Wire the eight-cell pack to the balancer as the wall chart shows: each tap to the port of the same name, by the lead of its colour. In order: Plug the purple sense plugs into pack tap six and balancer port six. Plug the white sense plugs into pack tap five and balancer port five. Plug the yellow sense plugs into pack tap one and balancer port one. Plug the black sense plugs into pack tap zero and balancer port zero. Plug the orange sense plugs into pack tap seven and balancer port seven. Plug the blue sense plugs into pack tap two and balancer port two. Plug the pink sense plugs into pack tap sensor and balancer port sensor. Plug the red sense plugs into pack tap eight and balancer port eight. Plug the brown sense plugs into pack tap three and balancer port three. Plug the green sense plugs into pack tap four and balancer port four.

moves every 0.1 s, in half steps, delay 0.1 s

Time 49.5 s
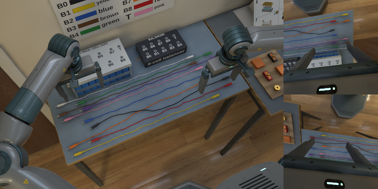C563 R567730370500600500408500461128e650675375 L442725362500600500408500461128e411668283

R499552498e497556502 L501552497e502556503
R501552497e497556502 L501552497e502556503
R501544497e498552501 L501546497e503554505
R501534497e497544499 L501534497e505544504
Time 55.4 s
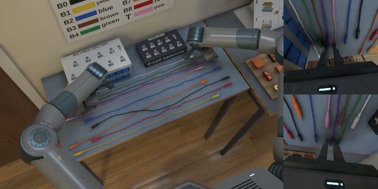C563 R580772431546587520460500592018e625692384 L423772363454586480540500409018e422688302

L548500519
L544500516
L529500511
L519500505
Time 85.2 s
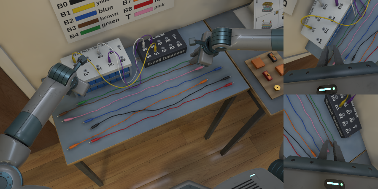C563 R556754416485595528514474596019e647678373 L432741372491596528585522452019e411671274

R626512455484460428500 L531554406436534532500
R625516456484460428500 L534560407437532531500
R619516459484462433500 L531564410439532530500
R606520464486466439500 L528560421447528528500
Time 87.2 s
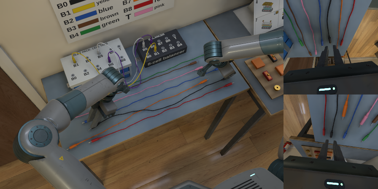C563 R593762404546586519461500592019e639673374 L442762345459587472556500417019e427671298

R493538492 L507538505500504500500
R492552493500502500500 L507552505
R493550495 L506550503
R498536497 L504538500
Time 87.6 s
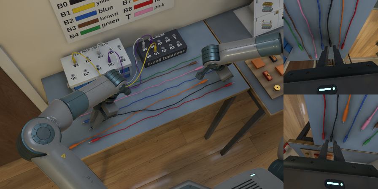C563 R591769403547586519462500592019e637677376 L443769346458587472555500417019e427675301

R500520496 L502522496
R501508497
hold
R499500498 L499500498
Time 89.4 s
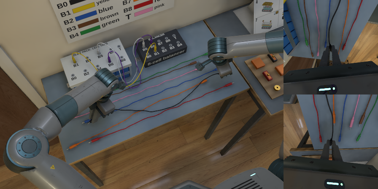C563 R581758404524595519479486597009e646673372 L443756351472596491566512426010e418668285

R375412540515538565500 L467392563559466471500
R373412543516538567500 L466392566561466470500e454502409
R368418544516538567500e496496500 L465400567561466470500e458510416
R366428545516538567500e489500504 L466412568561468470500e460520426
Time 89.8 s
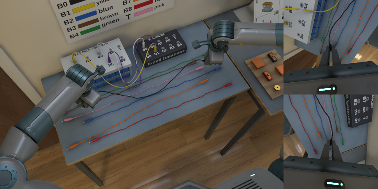C563 R560743411492597525509476597009e647672371 L437739362488597521582521447010e410668268

R362446545516538567500e479508512 L465434571560468468500e461536437
R359464547517538569500 L463456577561466470500
R355482549518540568500 L463476579561466470500
R355492549518538568500 L464488581561466470500
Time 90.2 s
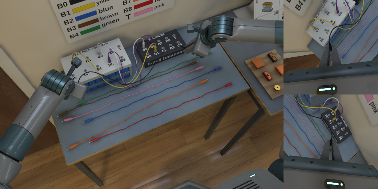C563 R539735418466587536537477590009e644673372 L431728373497587548593520469010e405672260

R356500546517536566500 L464496578559468471500
R363506542515534563500 L467500575557470472500
R384518535513530555500 L473506562551474476500
R408530528511524547500e437584539 L480514549541480479500e485554502
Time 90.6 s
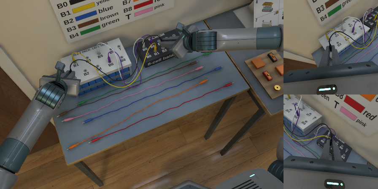C563 R512734428446564555565490575009e631683380 L424727388497563578600508497010e399685255

R441548518509516532500 L487522530527488487500
R468562509507508519500 L496528516517494493500
R487566501 L501530506
R497562499e490550510 L501530502502498499500
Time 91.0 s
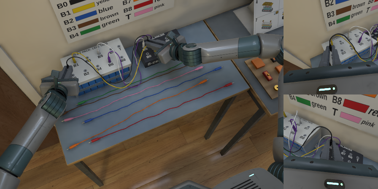C563 R501743431441551563573500569009e625696384 L421731394496550586600500505010e397692255

R501548497 L502524499
R501534497 L502516499
R502520499
R502508499
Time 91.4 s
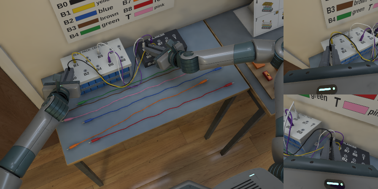C563 R501751431441550563573500569009e625701385 L421736394495550586600500506010e397694255

hold
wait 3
R503498498
R504498500 L503496498
hold
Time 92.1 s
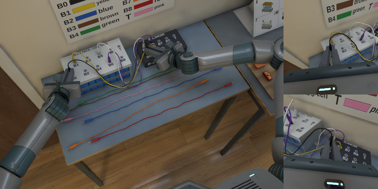C563 R501752431441550563573500569009e625701385 L421736394495550586600500506010e397694255

hold
hold
R502504499 L503504498
R502512499 L503512498
R502518499 L502520499
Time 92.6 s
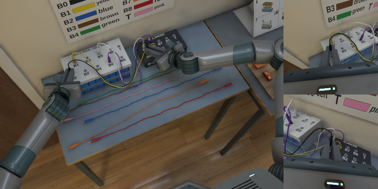C563 R501752431441550563573500569009e625702385 L421737394495550586600500506010e396695255

R502524499 L502524499
R502528499497500499500 L502528499498500501500
R502532499496502498500e488510503 L502532499496500500500e502504511
R502536499495502496500 L502538499
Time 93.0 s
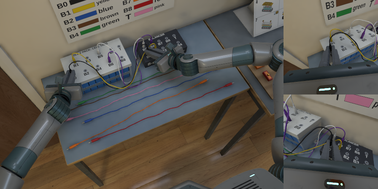C563 R501756431441550563573500569009e624705386 L421740394495550586600500506010e396697256

R502540499 L503538501493500500500
R501540502494500494500 L503538501
hold
hold
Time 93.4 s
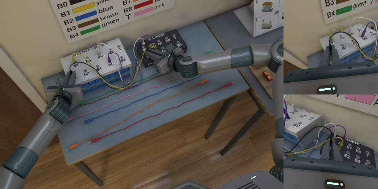C563 R501757431441550564573499568009e624706386 L421742394495550587600501506010e396698257

hold
R502512499496500498500 L502512499495500499500
R502496499497500499500 L502498499499500498500
R502494499 L502494499
hold
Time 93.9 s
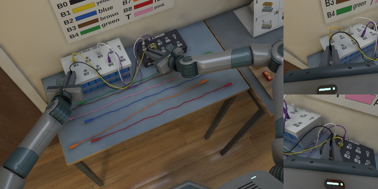C563 R501757431441550563573500568009e624706386 L421742394495550587600500506010e396698256

R502492499500500500500
hold
hold
R503492498501500502510 L503494498501500502510
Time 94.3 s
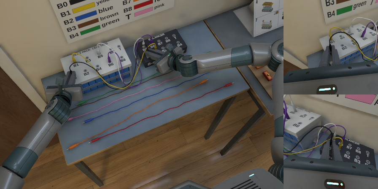C563 R501757431441551563573500568009e624705386 L421742394495550586600500506010e396698256

hold
L502496496
hold
hold
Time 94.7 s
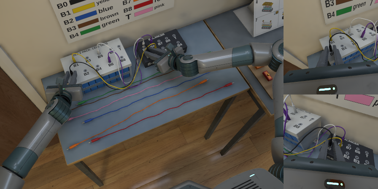C563 R501756431441550563573500568019e625705386 L421741394495550587600500506020e396697256

R507496492499500498500 L501494490
R514490485500498496500 L502488480497502502500
R528482472499494491500e517464493 L504482463491506505500e501474481
R540478465497488483500 L504478447484510509500e502458471
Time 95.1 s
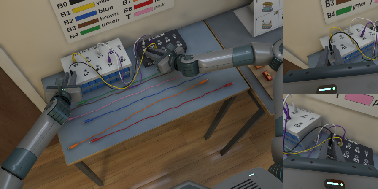C563 R503755429441552562572499569019e626703385 L421740391495552586600501505020e396696254

R555478459495482471500 L504478431474516515500
R566482455492474458500 L502484420464522521500
R575492454490468446500 L503494413453528527500
R582498458487462438500 L502502411445532529500
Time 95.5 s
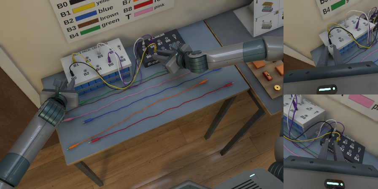C563 R513753422446566553560486579019e632688381 L421737379498566575599512492020e397687247

R585502460487460434500 L504506410440536532500
R588502461486458432500 L503508408438538533500
R590504460486456432500 L500508408438538533500e526446533
R590504460485456430500 L499512406438538533500e529446539
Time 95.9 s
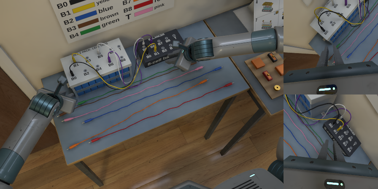C563 R528753416466586537531473591019e633673376 L421739363497587549591523465020e400679249

R592506459487456429500 L498520404438536536500
R593508458487456429500 L499530402438536536500
R597512456487458429500 L498544400438536536500
R600514456487458429500e445472497 L498554397438536536500
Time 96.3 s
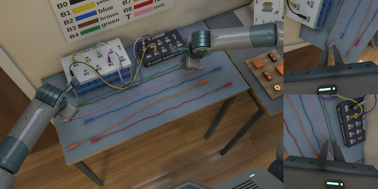C563 R544755409495597525496474597019e628668374 L421744347485597517576522438020e404671255

R598516457487458429500 L499562399439536535500e517502562
R593516460488458431500 L500562403441534534500e515512565
R581520465489462437500e448512514 L499560415446532531500
R568522470491468445500e455526519 L500554428453528527500
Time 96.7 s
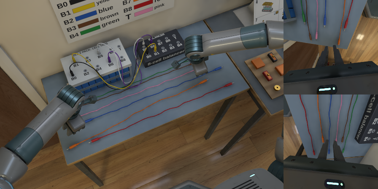C563 R559758403528593522464489593019e619664374 L421755331467594488557510419020e406672265

R550522478494476457500 L502542451465520520500
R533516485496484472500 L503532466476514514500
R518508492498492485500 L501516481
hold
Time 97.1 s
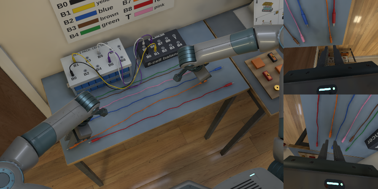C563 R566761400543587524453499588019e615667376 L421761324456587477548501412020e409673272

L502500496
hold
hold
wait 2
R497520495500502500500 L505518501
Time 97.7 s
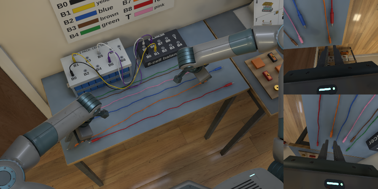C563 R566761400544587524453500588019e614667376 L421762324456587476548500412020e409673272

R492540491 L509538504
R491554492 L509552504
R494554494500502500500 L506552503
R498538497 L504538500
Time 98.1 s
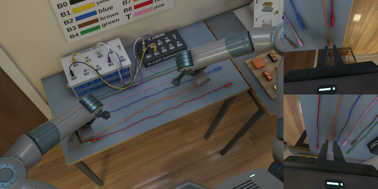C563 R565768399544587523453500588019e611672378 L422768324456587476548500412020e409677275

R500522496 L503522498
R501508497
hold
hold
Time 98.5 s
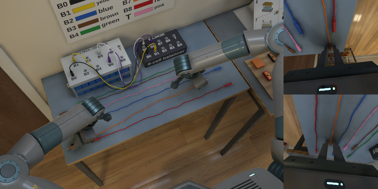C563 R565772399544587523454500589019e610674379 L422772324456587476548500412020e408678276

R502498499500500500480 L502498499500500500480
R502498499
hold
hold
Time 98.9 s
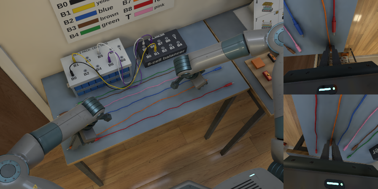C563 R565772399544587523454500589009e610674379 L422772324456587476548500412009e408678276

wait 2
R501488497500502504500 L503488498504496500500
R498476497502506508500 L505476501508494498500
R492460498504512519500 L512454509518486494500e497478474
R486448504504516528500 L520434523527480491500e496472465
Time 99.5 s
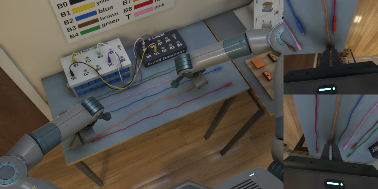C563 R564769399541588523457497590009e613672378 L423769325458588479551503414009e408677274

R476438514506522538500 L530414545538472490500e500464463
R466436524508528546500 L539400568546466487500e505462469
R456438539510532554500 L546390591554460485500e511460480
R449444548510536557500 L550386607557458483500e516462491
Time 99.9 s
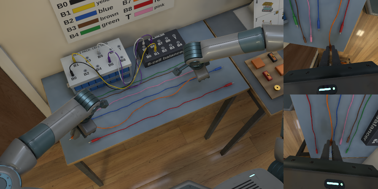C563 R559759402521595521473485595009e625669376 L429753335467594495567520428009e409670268

R448444553511536559500 L554384617559456482500e520462502
R447446556511536559500 L554382621559456482500e524462509
R445446557513536559500 L552384622560458484500e528464516
R444448560513536559500 L551388625562458483500e531466521
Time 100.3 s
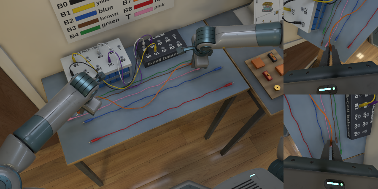C563 R550751410496597524498476597009e633670374 L436736354474595517583531454009e411665268

R442454563513536559500 L552404630562456483500
R438464568512536560500e532530503 L550424635562456483500
R432476574513536562500e521538509 L552450643562456483500
R426486580513536562500e509544516 L553472652563456482500
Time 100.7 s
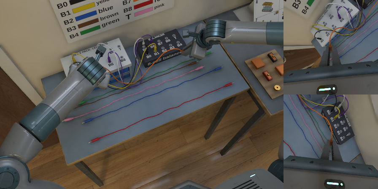C563 R538743423467587536532474591009e641675374 L445720380474585546594532494009e419659276

R425494582513536562500e499552522 L553488656563456482500
R423496583513536562500 L553496656563456482500
R425500582513536559500 L553502652562458483500
R429502578512534558500 L551506644558460485500
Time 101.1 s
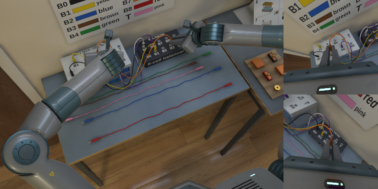C563 R525743438448569550558485580009e640684378 L454718407467568566594518529009e428661293

R438506565510528550500 L542518621551466489500
R454514552510522541500e473578525 L533530597541472490500
R468522532506516527500e480566518 L522548561529482495500e541556567
R482528517505510516500e485554513 L510562533517490497500e522552547
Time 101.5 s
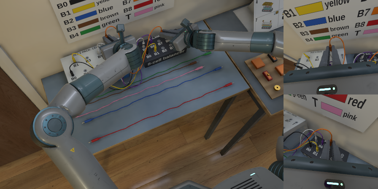C563 R516745448441553561572499570009e637697382 L460723425458552574587502548009e438670308

R491530505e489540509 L503566512509496499500e509546532
R496530500 L501562502e501540522
R496522498 L499548498
R498516497 L498534497
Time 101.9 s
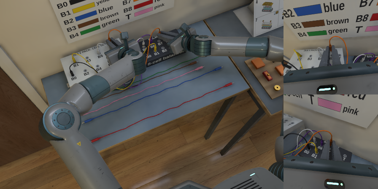C563 R515750449441550563573500568009e636702383 L461733427456550575587500550009e439676312

hold
L500508496
hold
hold
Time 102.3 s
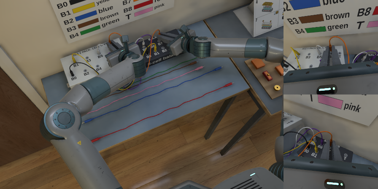C563 R515752449441550563573500568009e636703383 L461736427456550575587500550009e439677313

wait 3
R498498497 L496498498
L495498496
hold
R498498497
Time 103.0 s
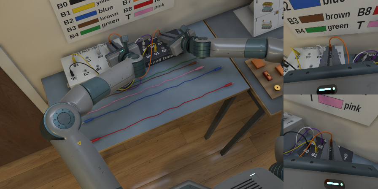C563 R515752449441550563573500568009e636703383 L460736427456550575587500550009e439677313

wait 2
R498504497 L499506498
R498510497 L499514498
R499518498 L499520498
R499522498 L499524498499500498500
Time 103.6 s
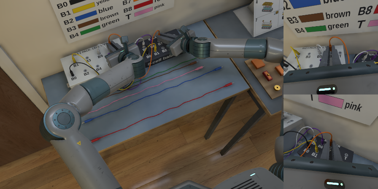C563 R515753449441550563573500568009e636704384 L460737427456550575587500550009e438679313

R499526498499500498500 L499528498
R498532497498500497500 L499532498496500498500
R498540497495500496500 L499538498
R499542498 L499540498495500496500e504520511
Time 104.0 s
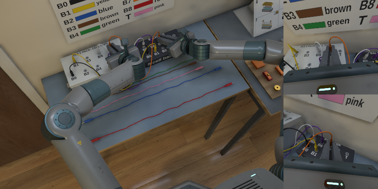C563 R515756449441550564573499568009e635707384 L460741427456550575587500550009e438681314

R499542498493498495500
L498532501
hold
hold
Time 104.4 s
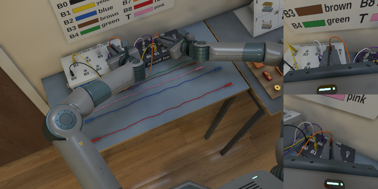C563 R515757449441550563573500569009e635708384 L460742427456549575586500550009e438682315

L498532501491500496500
R497526499495500496500 L499526498
R497508499496500498500e496490500 L499510498495500499500
R498496497499500498500e497484499 L499496498497500499500
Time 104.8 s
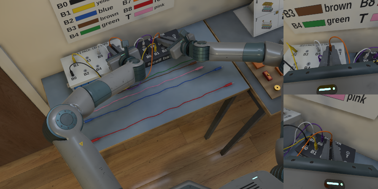C563 R515757449441550563573500569009e635708384 L460742427456549575586500550009e439682315

R498492497e496488500 L499494498
R498492497500500500500e500494500 L499494498500500500500
hold
hold
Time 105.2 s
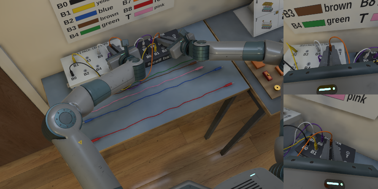C563 R515757449441551563573500568009e636707384 L460742427456550575586500551009e438680314

hold
R498492497501500502510 L499494498502500499510
hold
hold
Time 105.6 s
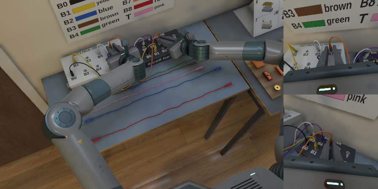C563 R515756449441550563573500569019e636706384 L460741427456550575586500551019e438680314

hold
hold
R504496495 L502494492
R509490488501500497500 L506490483498502501500
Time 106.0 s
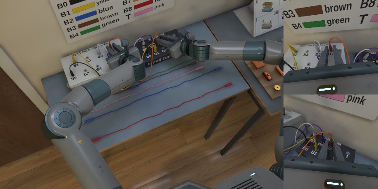C563 R515756449441550563573500568019e636706384 L460741427456550575586500551019e438680314

R520480475500498496500 L514480469
R531472461 L521470456497504502500
R545464451498496492500 L528462440492506502500e494460473
R555456443496492486500e549444477 L529456426487510505500e491448464
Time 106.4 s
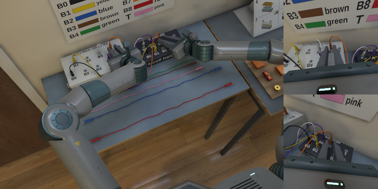C563 R520753444441552562572499569019e641703382 L464737421457551575587502549019e437676311

R563454436494486478500e549422469 L521454412477518509500e482438448
R569454435493480467500 L509456403467526510500
R574460436491476457500 L495458395455534514500
R580462438488470447500 L483462387445540518500
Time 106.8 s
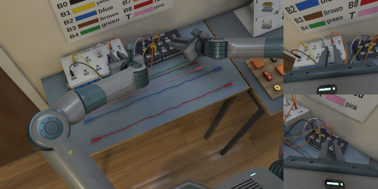C563 R532745434445563555564489576019e650689376 L466730405464561570593514535019e433665300

R582462439485466442500 L477464384442544520500
R586462437484464440500 L473464382438548520500
R586462437484464440500 L472464380438548520500
R589464437485464437500e487438477 L470464379438548520500e482468437
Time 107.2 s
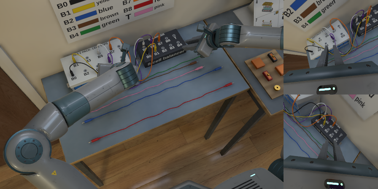C563 R547739424461583540542477588019e654676370 L462724386472579554595532501019e426656285

R588470445485464437500e477442483 L465474384438548520500
R586478453485464437500 L460490394436548521500
R581494465485464437500 L453516410436548521500
R579512477485464437500 L445542425436548521500
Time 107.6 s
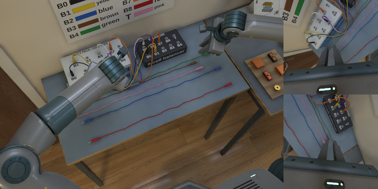C563 R561735416486595527513474596019e651668367 L456721367474592530585536462019e424653278

R575528489485466437500 L437566439436548521500
R572538498485466437500 L432580449436548521500
R569544500487466438500 L431588457439546522500
R564546502488468442500 L433592460442544520500e509542555
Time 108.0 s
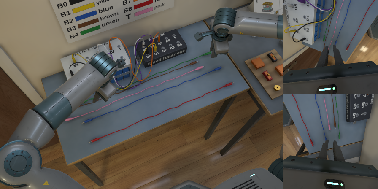C563 R574741415516597520484483597019e642666370 L445734358468595503565524428019e423659284

R557556502489470449500e440508523 L442594467448540518500
R548564503491474457500e445516525 L451596471456536516500
R538570501493480465500e452522525 L465594479466528513500
R525570499494486473500 L475586484475520510500
